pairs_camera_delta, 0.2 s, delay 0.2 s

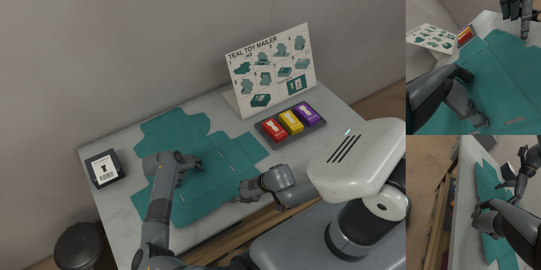R 182 230 1131, 24 42 88, -97 6 24, 0, tips 34 82 88, 31 122 115, 6 40 64, -13 37 59. L -54 162 1217, 8 58 81, -76 56 -33, 96, tips 18 10 122, 29 -106 123, 6 -105 125, -18 -107 121. Base. Camera 1074, -7 -61 -79

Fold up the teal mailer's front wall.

R: position x=-3 y=-7 z=+1 rotation rx=+0.8 ry=+0.4 rz=+1.1 thumb thumb_x=+0 thumb_y=+0 thumb_z=+0 index index_x=+1 index_y=+5 index_z=-3 middle middle_x=+0 middle_y=+0 middle_z=+0 ring ring_x=+0 ring_y=+0 ring_z=+0 | L: position x=+0 y=+12 z=+7 rotation rx=-1.4 ry=+0.0 rz=+0.3 thumb thumb_x=+1 thumb_y=-2 thumb_z=+0 index index_x=+0 index_y=+0 index_z=+0 middle middle_x=+0 middle_y=+3 middle_z=+1 | base forward=+0 left=+0 turn_left=+0.0
